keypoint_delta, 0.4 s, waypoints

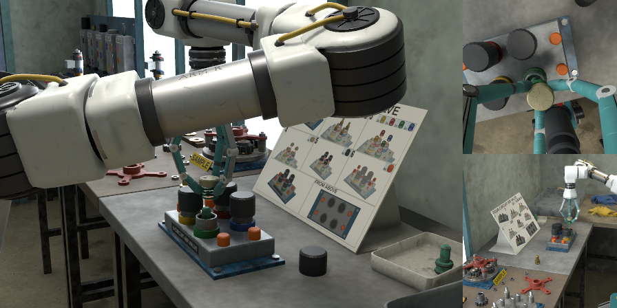R -37 305 947, 1 100 0, -32 0 -95, 23, tips 0 -17 198, 15 9 199, -16 9 198. Camera 433, 0 25 97, 100 0 0

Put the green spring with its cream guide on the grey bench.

R585502406495501485504501513t500507498i491494497m510494497
